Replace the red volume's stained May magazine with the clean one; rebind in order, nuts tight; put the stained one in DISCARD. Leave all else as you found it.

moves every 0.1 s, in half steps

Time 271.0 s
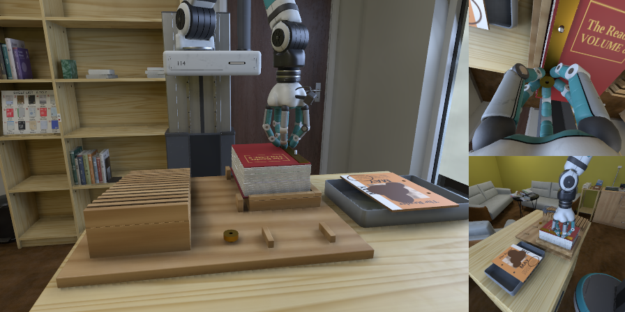C516 R532544443500600500412500547024t500481647i520495647m511517647r487516647l481495647e502394486

R497498503498396501500t500499499i501499499m501501499r500502499l499499499
R499498503500394500500t500496499i504498499m503503499r498504499l496498499
R498498501500394500500t500496500i503499500m502503500l496499500
R498498501500396500500t500497500i502500500m502502500r499502500
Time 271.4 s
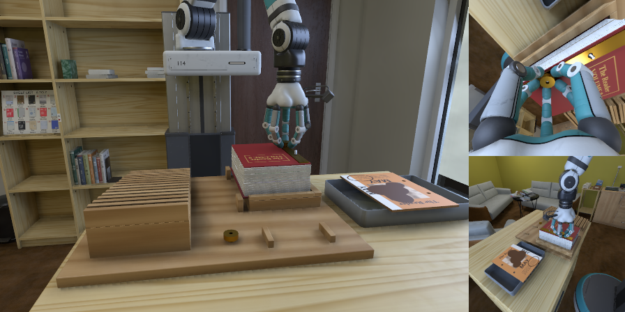C516 R532544443500600500404500471030t500478646i523494646m513520646r486519646l479494646e502394486

R496498502500396500500i500499501l498499501
R498498501500394500500m500499500
R498498501500394500500
R498498501500396500500t500499501r500500501
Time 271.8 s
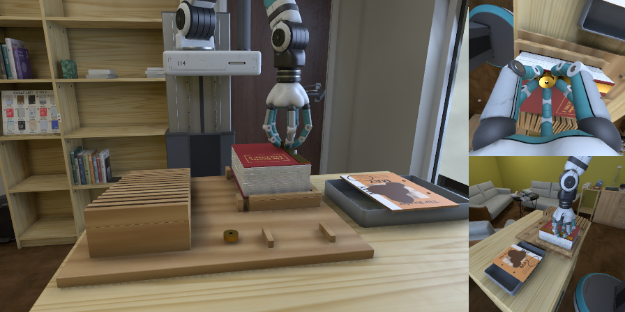C516 R532544443500600499446499416032t500477646i523493647m514520646r486519646l477493647e502394486

R496498502500396500500i500499500
R497498503500394500500
R499498503500394500500
R498498501500396500500m501500501
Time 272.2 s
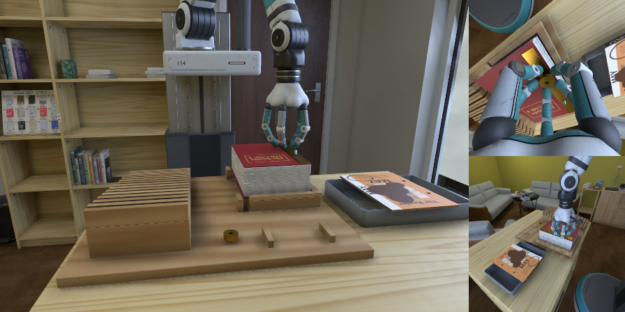C516 R532544443500600500532500405032t500476647i523493647m514519646r486520647l477493647e502394486

R498498501500396500500
R496498502500394500500
R497498503500394500500
R499498503500396500500
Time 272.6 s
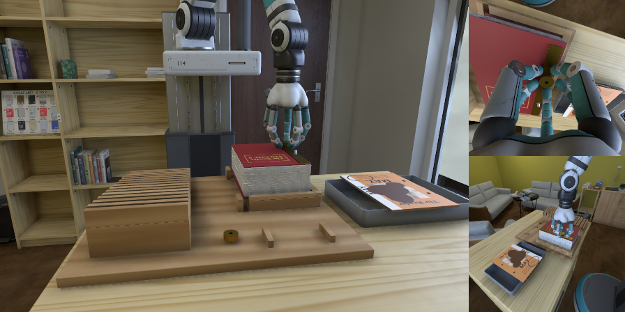C516 R532544443500600500585500448032t500476647i523492647m515519647r486520647l477493647e502394486

R498498501500396500500
R498498501500394500500
R496498502500394500500
R497498503500394500500
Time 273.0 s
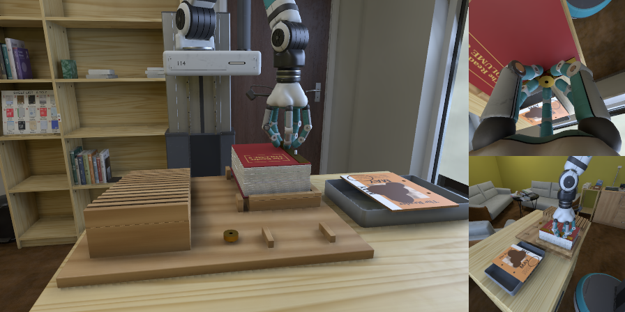C516 R532544443500600500597500524032t500476647i523492647m515519647r486520647l477493647e502394486

R497498503500396500500
R498498501500396500500
R498498501499394498500
R498498501499394498500
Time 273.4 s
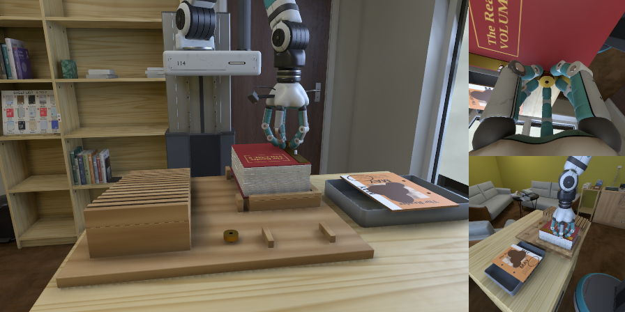C516 R532544443500600501550500586032t500476647i523492647m515519647r486520647l477493647e502394486

R496498502498396501500t500504500i497501500m497497500r502497500l503501500
R499498503498396501500t500506500i495502500m496495500r503495500l506501500
R499498503500408500500t500506500i495502500r503495500
R496498502500448500500t500506499i495502499m496495499r501500499l506502499
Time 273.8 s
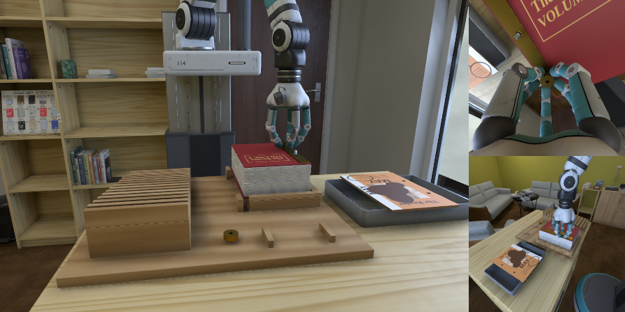C516 R533544443500600500475500597026t500480647i521494647m512517647r485516648l480494647e502394486

R496498502500484500500t500501499i499500499m499499499l506502499
Rt500502499i496500499m498497498r506499498l502501499
Rt500507497i491501496m495491495r507492496l508503495
R496498502500514500500t500511495i486503493m492487493r509488494l513504493
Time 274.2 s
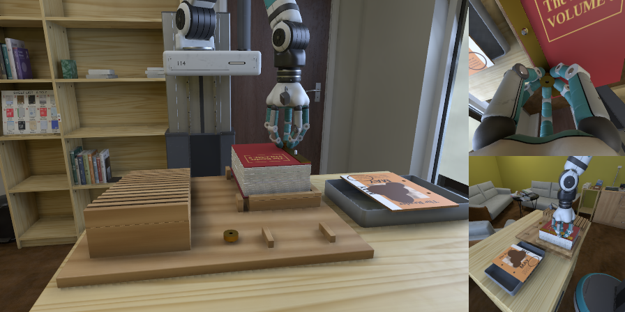C516 R532544443499600500461500592022t500481647i520495647m511516647r489515646l483494647e502394486

R496498502500552500500l513504493
R498498501499588498500
R498498501499602498500t500511494i486504492m491488492l514503492
R496498502500606500500t500513493i483504491m489486490r509488492l517504490
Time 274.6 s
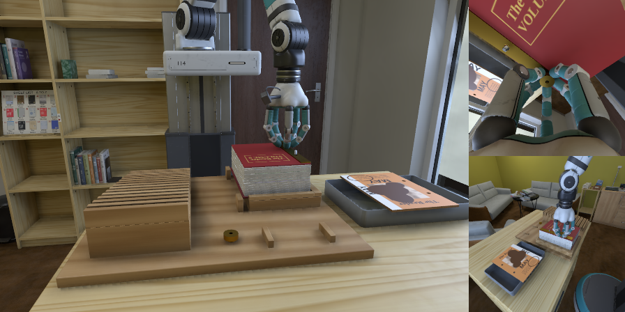C516 R532544443500600500506500600020t500482647i519495647m511515647r490514646l483495647e502394486

R496498502500606500500i483505491r509487491
R497498503500604500500i483504491
R497498503500604500500l517503490
R497498503500606500500
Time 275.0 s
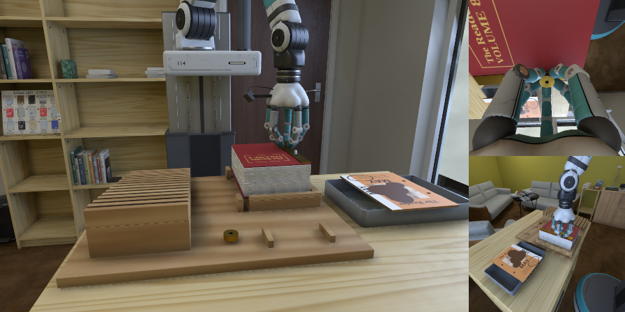C516 R532544443500600500582500558020t500482647i519495646m511515647r489514646l483495646e502394486

R497498503500606500500
R497498503502604499500
R497498503502604499500
R497498503500606500500
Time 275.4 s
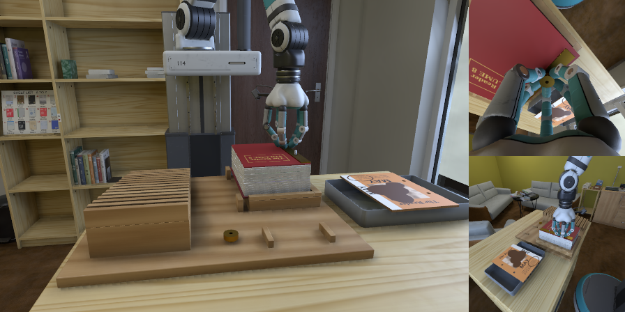C516 R532544443500600500600500492020t500482647i519495646m510515647r489514646l483495646e502394486

R497498503500606500500
R499498503500604500500
R499498503500604500500r510487491l518502490
R499498503500606500500
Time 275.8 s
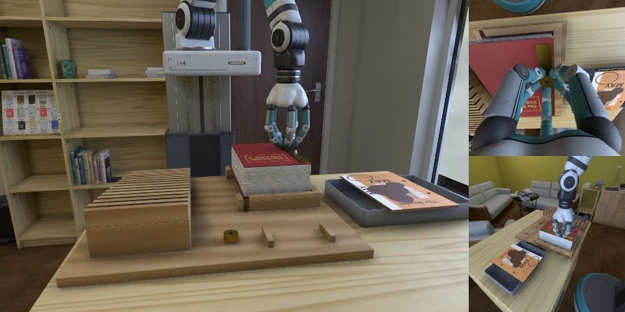C516 R532544443500600500564500423020t500482647i519495646m510515647r489514646l483495646e502394486

R500498504500606500500
R500498504499604498500
R499498503499604498500
R499498503500606500500
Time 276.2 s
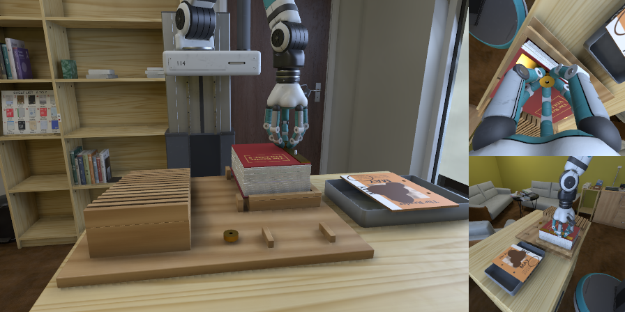C516 R532544443500600500480500402019t500482647i519496646m510515647r489514646l483494646e502394486

R499498503500606500500i483502491m490486491
R501498502500606500500
R501498502499606498500
R501498502499604498500
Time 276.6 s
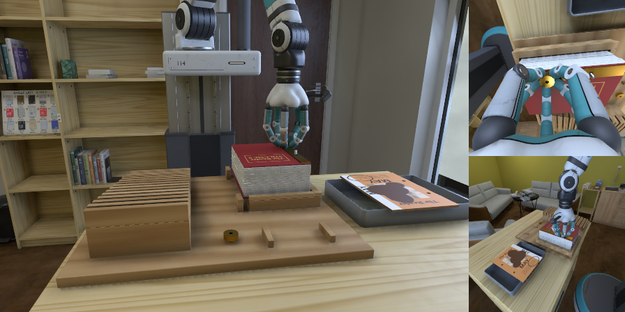C516 R532544443499600500422500438019t500482647i519495646m511514647r489514646l483494646e502394486

R501498502500604500500
R501498502500606500500
R500498500500606500500t500510495i487502493m491490493r508489493l515501492
R498498501500604500500t500504499i495501498m497496498r503496498l506500498
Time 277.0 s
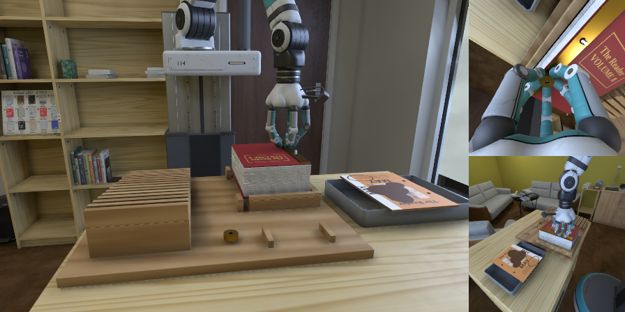C516 R532544443500600500402500522020t500482647i519495646m511515647r490514646l483495646e502394486

R498498501500600500500t500499500i501500500m501500500r499500500l499500500
R498498501500534500500
R498498501500450500500t500499499m500500499r499501499
R498498501499406498500i501499499m500500499r500501499l500499499
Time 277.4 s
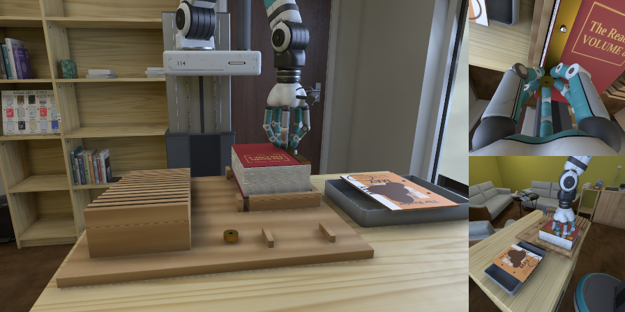C516 R532544443500600500414499551023t500480647i520495647m512516647r488515646l481494647e502394486

R499498503499396498500t500498500i502498500m502502500r500502500l498499500
R499498503500394500500t500496500i504497500m503504500r499504500l496498500
R498498501500394500500t500496500i503499501l496499500
R498500501500394500500i501500500r499502500
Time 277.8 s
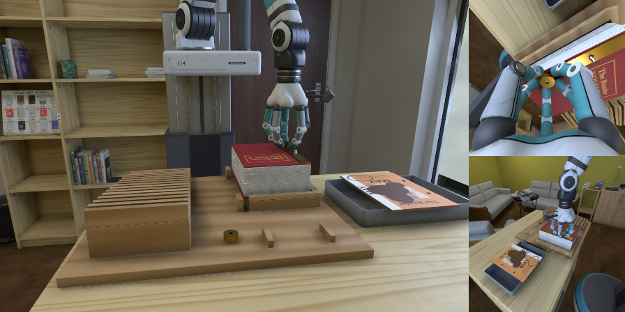C516 R532544443500600500403500475029t500477647i523493647m514519647r487517646l479493647e502394486

R496498502500394500500t500499500
R499498503500396500500i500499500
R501498502499396498500m503497499
R502498499499394498500
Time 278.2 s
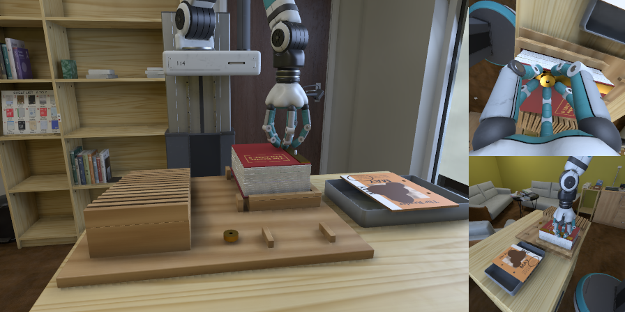C516 R532544443499600500449500414033t500475647i523493647m509525647r486519646l477493646e502394486

R498500501500394500500t500501500m504496500
R496498502500394500500m501499500
R497498503500394500500
R497498503500394500500
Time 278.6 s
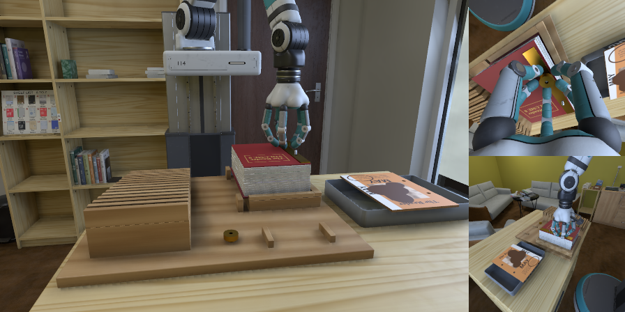C516 R532544443500600500527500404032t500476647i523493647m515519646r486519646l477493646e502394486

R498498501500394500500
R498498501500396500500
R498498501500396500500
R497498503500394500500
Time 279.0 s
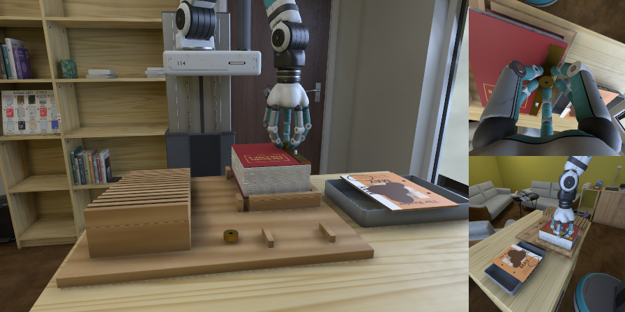C516 R532544443500600500588500452032t500476647i523493647m514520646r486519646l477493646e502394486

R496498502500394500500
R498498501500396500500
R498498501500396500500r499501501
R499498503500394500500
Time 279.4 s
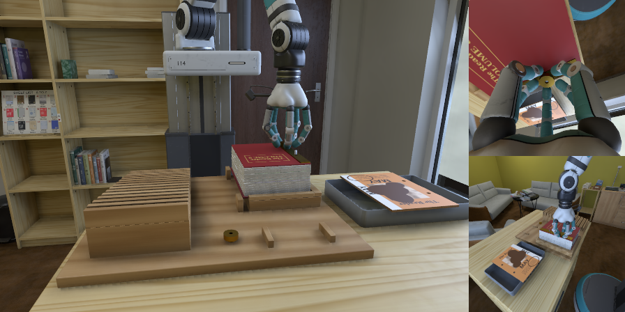C516 R532544443500600500596500529032t500476647i523493647m514520646r486519646l477493646e502394486

R499498503499394498500
R496498502499396498500
R496498502500396500500
R498498501500394500500
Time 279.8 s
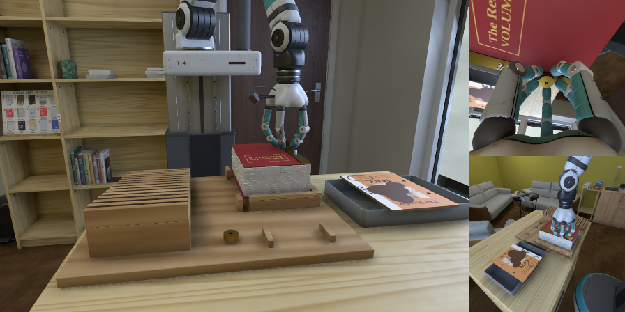C516 R532544443500600500537500593032t500476647i523493647m514520646r486520647l477493646e502394486

R499498503500394500500t500504500i496501500m498498500r503497500l503501500
R497500503500396500500t500506500i495501500m497497500r503495500l504501500
R496500502500416500500t500506500i495501500r504495500l504502500
R498498501500456500500t500506500i495501500m498496500r500501500l505502500
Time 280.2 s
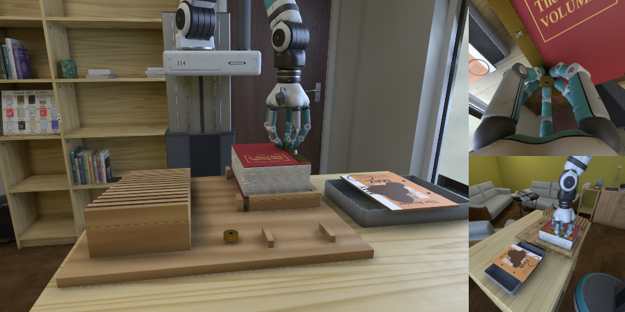C516 R532544443500600500470500595025t500480647i520494647m513518646r488516647l480493647e502394486

Rt500500499i499500499m498496500l505502500
R497500503t500499499i500500499m498496500r499502499l501500500
Rt500506497i493502496m497495497r505493497l506501497
R497500503499520498500t500512495i486504493m493492494r509487493l512503493
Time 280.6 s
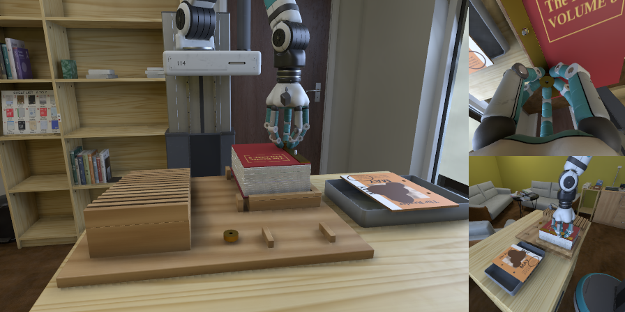C516 R532544443499600500459499591023t500481647i519494647m511515647r488517646l482494647e502394486

R499500503499562498500t500515493i481506490m490488490r512484490l517506489
R497498503500594500500r510486491l517505490
R497498503500604500500i483506491l516504491
R497498503500606500500l516503491
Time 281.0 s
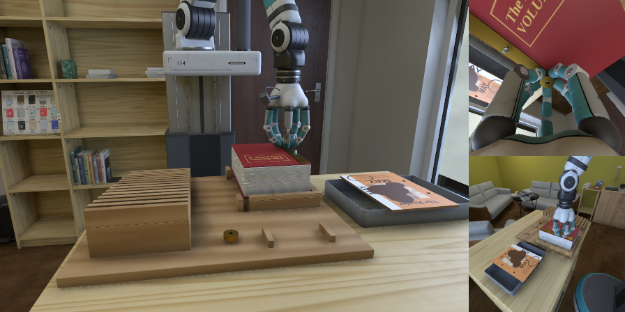C516 R532544443500600500518500598020t500483647i518494646m511515646r489515646l483495646e502394486

R497498503502608499500l516502491
R499498503502608499500
R499498503500606500500
R499498503500606500500
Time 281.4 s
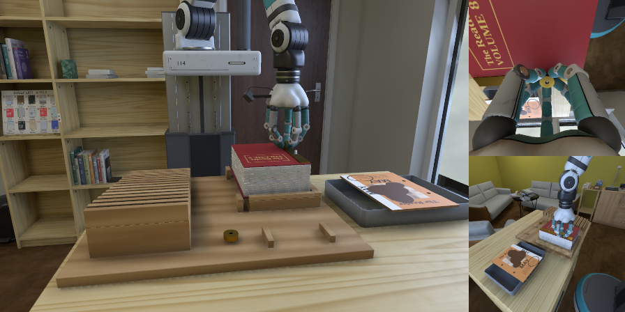C516 R532544443500600500583500556020t500483647i518493646m511515646r489515646l483495646e502394486

R499498503502606499500
R499498503502606499500i486512491r510486491
R499498503500606500500i488512492l516502491
R499498503500606500500
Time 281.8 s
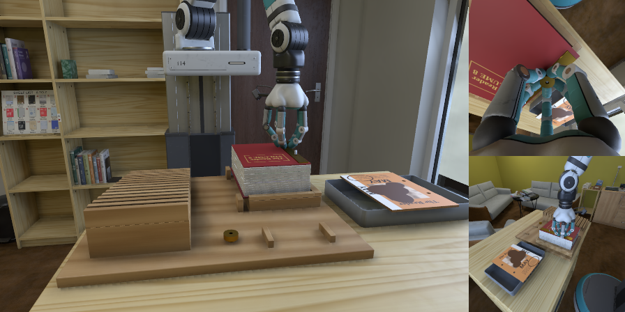C516 R532545443500600500598500480020t500483646i516492646m511515646r489515646l483495646e502394486

R501498502500606500500
R501498502500608500500
R501498502500608500500i488512492r510485491l517501491
R501498502499606498500
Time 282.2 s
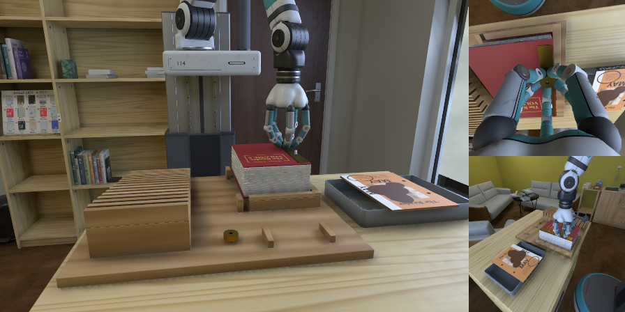C516 R532545443499600500553501415020t500483646i516492646m511516646r489515646l483495646e502394486

R500498500499606498500
R500498500500606500500
R500498500500606500500t500512494i488513492m491486491r511485490
R498498501499606498500
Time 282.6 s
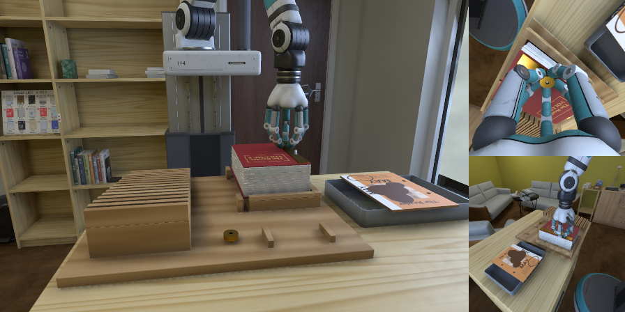C516 R532545444499600500486500401020t500483646i516493646m510516646r488515646l483494646e502394486

R498498501499606498500
R498498501500606500500t500510495i490512493m492488493r510487491l514501493
R498498501500604500500t500508496i492510495m494490494r509489493l511500494
R498498501498604501500
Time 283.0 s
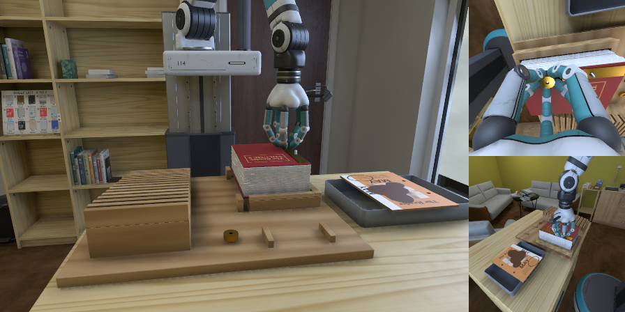C516 R533545444500600500414500449020t500483647i516493646m511516646r489515646l483495646e502394486

R496498502498606501500t500509496i492512494m493489493r509487492l512500494
R496498502500606500500t500508496i492511495m493490494r509488493
R496498502500606500500t500506497i494506496m495493496r506492495l508500496
R496498502500606500500t500502499i498502499m498498499r502497499l502500499
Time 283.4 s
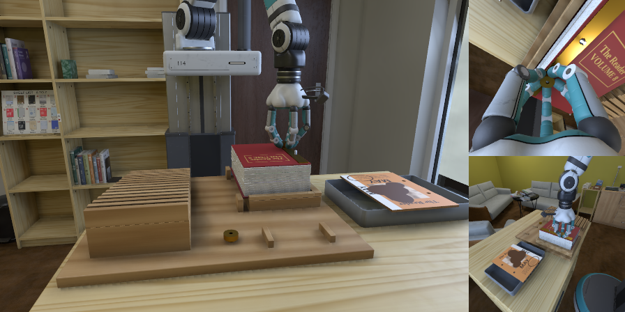C516 R533545443500600500401500516021t500483647i517493647m511516646r489515647l483495646e502394486

R496498502500592500500t500500499i500501500m500501500r499500500l499500500
R496498502500518500500t500499500i501501500m500501500r499500500
R497500503500438500500i502502500m500501500r499500500l500499500
R497500503500402500500t500499500i502501500m500501500r499501500l500499500
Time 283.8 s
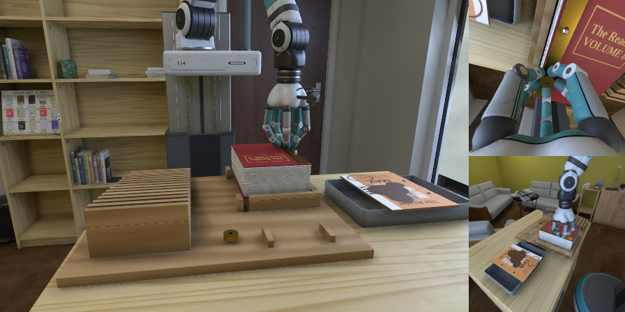C516 R532544443500600500412500548024t500481647i517491647m512517647r487516647l481495647e502394486

R497500503500396500500t500497500i504499500m502503500r499504500l497499500
R498500501500394500500t500495499i505499500m503504500r498506500l496499500
R498498501500394500500i506499500r498506500l496499500
R498498501500394500500m501501500r499502500l496499500
